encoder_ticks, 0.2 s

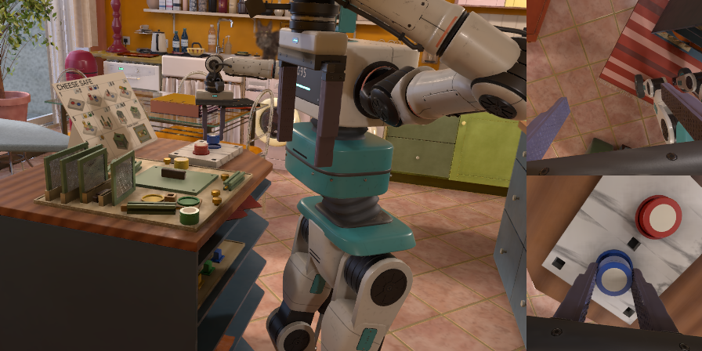R joints 107 123 -103 101 -99 93 -100, 182 -636 924, 0 0 -100, 98 -18 0, 46. L joints 150 77 -114 116 -62 115 -137, 310 370 1170, 0 0 -100, 0 -100 0, 128. Torso joints 395. Base. Camera 618 1008 1356, -34 -88 -32, -94 34 5
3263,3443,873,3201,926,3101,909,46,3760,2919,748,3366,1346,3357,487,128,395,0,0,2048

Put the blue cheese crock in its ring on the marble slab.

3262,3443,865,3200,925,3092,908,37,3760,2920,748,3366,1346,3357,487,128,395,0,0,2048
